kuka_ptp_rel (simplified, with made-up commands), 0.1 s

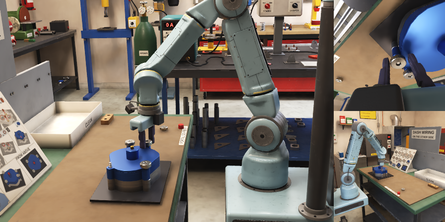R joints 17 13 29 127 -22 48 -150, 417 53 100, 1 0 -100, 41 91 0, 37. Torso joints 468. Base. Camera 203 1221 563, 13 -95 -30, -99 -13 -3

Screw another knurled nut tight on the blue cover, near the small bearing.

PTP_REL {A1 0.28, A2 0.18, A3 0.37, A4 -0.16, A5 -0.06, A6 0.13, A7 -2.22}
